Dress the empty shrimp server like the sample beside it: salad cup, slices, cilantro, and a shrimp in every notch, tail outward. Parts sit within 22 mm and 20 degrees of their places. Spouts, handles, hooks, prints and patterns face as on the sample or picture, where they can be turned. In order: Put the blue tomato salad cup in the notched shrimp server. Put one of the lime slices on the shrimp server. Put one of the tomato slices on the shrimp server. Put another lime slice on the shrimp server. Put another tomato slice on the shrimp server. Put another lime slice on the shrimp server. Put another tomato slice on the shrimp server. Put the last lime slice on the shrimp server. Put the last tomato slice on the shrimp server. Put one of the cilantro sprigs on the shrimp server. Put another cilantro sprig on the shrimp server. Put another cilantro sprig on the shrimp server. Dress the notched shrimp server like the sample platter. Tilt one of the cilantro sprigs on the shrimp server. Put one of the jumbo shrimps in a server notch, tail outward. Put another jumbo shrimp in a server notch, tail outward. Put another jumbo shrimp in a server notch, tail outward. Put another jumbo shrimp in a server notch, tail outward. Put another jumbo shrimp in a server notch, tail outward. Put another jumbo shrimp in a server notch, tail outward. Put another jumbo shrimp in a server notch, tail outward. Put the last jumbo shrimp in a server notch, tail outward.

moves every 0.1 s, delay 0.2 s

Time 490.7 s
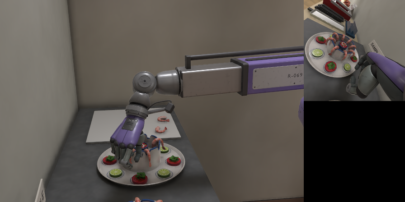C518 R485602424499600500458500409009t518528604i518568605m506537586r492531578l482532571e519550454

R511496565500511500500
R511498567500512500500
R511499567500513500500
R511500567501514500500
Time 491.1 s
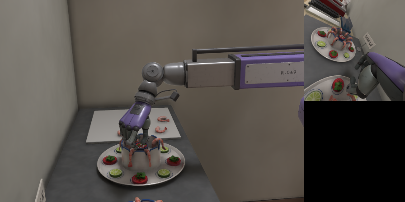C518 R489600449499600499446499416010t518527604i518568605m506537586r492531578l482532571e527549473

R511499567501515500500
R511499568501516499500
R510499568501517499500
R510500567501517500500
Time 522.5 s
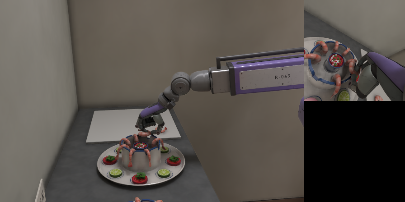C518 R495612490500600500404500528000t518535604i519559604m507533573r492529567l483531558e548558482

Rt500501500i500499500r500500499l500500501
Rt500499500i500501500r501500500l501500500
Rr500500499l501500500
Rt500498500i500501500r499500500
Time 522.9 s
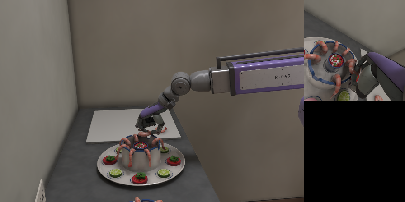C518 R495612490500600500404500528000t518535604i519560605m507533573r492529567l483531558e548558482

Rt500496500i500504500m500501503r499500503l500500502
Rt500493500i499507501r499501505l499501508
Rm500502510r500501506
Rm499502511r500502505l499500505
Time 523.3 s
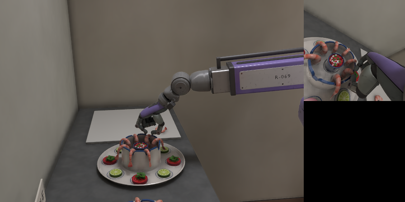C518 R495612490500600500404500528001t518532604i519563604m507533574r492529569l483531559e548558482

Ri499502500m499502509r500502504l500500502
Ri499502500m500501504r500501503l500501502
Rm500501502r500501503l500502505
Rl500501505
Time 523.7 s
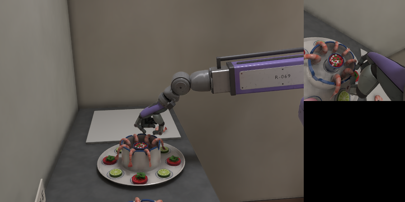C518 R495612490500600500404500528009t518527604i518567605m506535585r492531575l482531566e548558482

hold
Ri500501501m500501501
R501497501
R501495502
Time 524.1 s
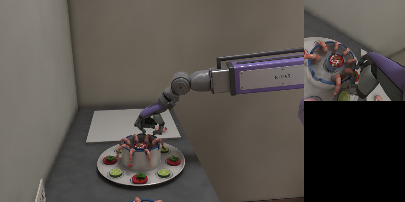C518 R495612490500600500404500528010t518527604i518568605m506536586r492532578l482532570e548558482

R502495506500504500500
R504497511500508500500i500499499
R505500513500509500500
R505501512500508500500
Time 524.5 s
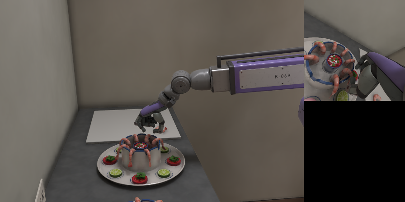C518 R496611492500600500405500533011t518527604i518569606m506536587r492532578l482532570e548557483

R503501508500505500500
hold
hold
hold
